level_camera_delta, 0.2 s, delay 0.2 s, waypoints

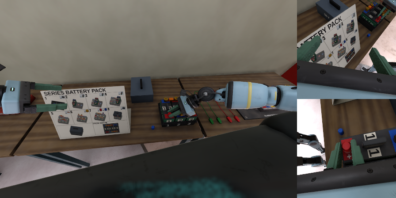R 128 487 315, -71 70 -5, -9 -2 100, 20. L -340 280 257, 64 57 51, 62 1 -79, 110. Base. Camera 615, 0 75 66, 100 0 0

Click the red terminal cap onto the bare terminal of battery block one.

R500514500499499498480 L500500501 B501500500
